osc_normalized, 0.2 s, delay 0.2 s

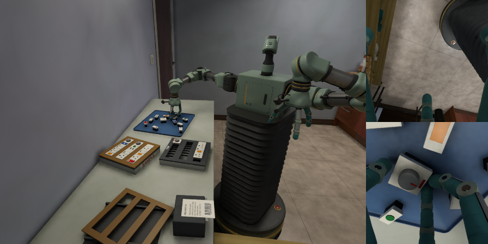R 209 -589 35, 0 0 -100, -93 -37 0, 39, tips 0 -60 147, 10 6 147, -10 6 147. L 356 278 295, 0 0 -100, 0 -100 0, 142, tips 0 82 147, 71 -41 147, -71 -41 147. Base. Camera 1161 496 658, -62 -65 -43, -72 70 -1

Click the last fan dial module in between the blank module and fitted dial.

[0.000, 0.000, 0.000, 0.000, 0.000, 0.000, 0.80, 0.000, 0.079, -0.002, -0.041, -0.023, -0.025, 0.034, -0.018, -0.022, 0.000, 0.000, 0.000, 0.000, 0.000, 0.000, -1.00, 0.000, 0.000, 0.000, 0.000, 0.000, 0.000, 0.000, 0.000, 0.000, 0.000, 0.000, 0.000]
